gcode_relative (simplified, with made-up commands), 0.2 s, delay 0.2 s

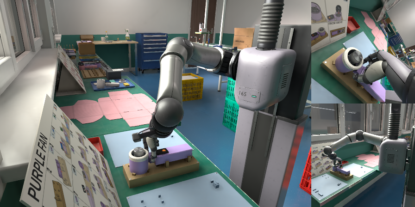R 531 -73 72, 0 0 -100, -29 -96 0, 22, tips 13 15 104, 13 64 105, 5 36 62, -8 34 56. Base. Camera 878 379 448, -59 -73 -35, -78 63 1

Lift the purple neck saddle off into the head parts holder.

G91 G1 X0.0 Y0.0 Z0.0 A0.0 B0.0 C0.0 S15.3
M100 (thumb) -0.1 6.2 0.0
M100 (index) 0.0 -4.1 0.0
